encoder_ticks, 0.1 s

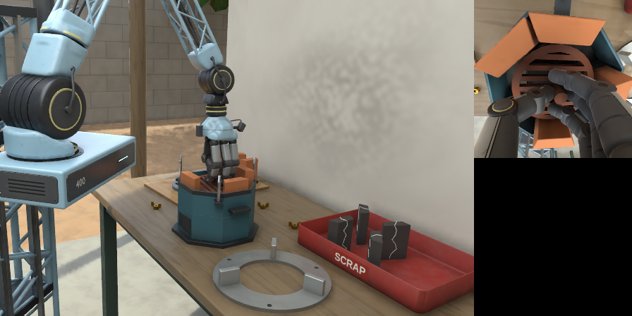R joints -76 26 -26 131 13 27 83, 368 364 169, 6 -6 -100, 72 -69 9, 9, tips 0 -9 172, 30 2 173, 0 23 179, -30 3 173. Torso joints 480. Base. Camera 679 -915 576, -19 95 -26, 98 21 5
1188,2342,1749,3533,2201,2359,2994,9,0,-9,172,30,2,173,0,23,179,-30,3,173,480,0,0,2048

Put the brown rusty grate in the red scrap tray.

1142,2274,1700,3518,2146,2441,3037,0,0,6,164,30,2,173,0,-3,170,-30,2,173,481,0,0,2048
